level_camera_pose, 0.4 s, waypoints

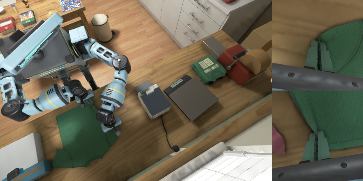R -378 859 302, 7 99 -12, -88 1 -47, 4. L -184 859 114, 11 97 -21, -89 0 -47, 4. Base. Camera 874, -6 91 41, 100 7 0
R406715326507599488412501453004 L454715278511597479411500453004 B500500500

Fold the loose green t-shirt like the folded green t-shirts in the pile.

R405715325507599488412500453006 L454715278511597479411500454005
